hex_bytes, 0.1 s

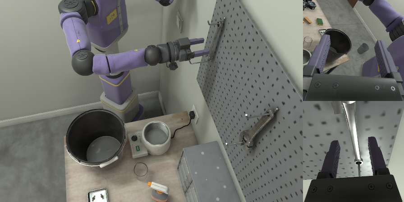R 174 611 597, 97 -1 23, -23 -1 97, 43. L 43 566 824, -46 13 -88, -83 -42 38, 68. Camera 1321, 0 85 53, 100 0 0

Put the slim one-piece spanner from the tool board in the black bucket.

80080587B8008008006008007FC7F9800800800000
